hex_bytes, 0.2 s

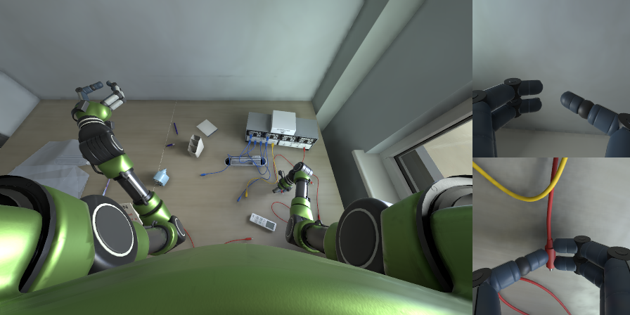R 284 981 283, 2 100 -6, 94 0 35, 5, tips 0 -12 128, 12 10 130, -12 9 130. L -422 341 455, 9 -13 99, -99 -11 8, 20, tips 0 19 129, 12 -18 130, -12 -18 130. Base. Head 0 62. Camera 1744, 0 88 47, 100 0 0

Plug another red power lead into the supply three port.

7188F979780885F8ACFFF800800800800800800800800800800800800800800800D7C800800800800800800800800800800800800800800
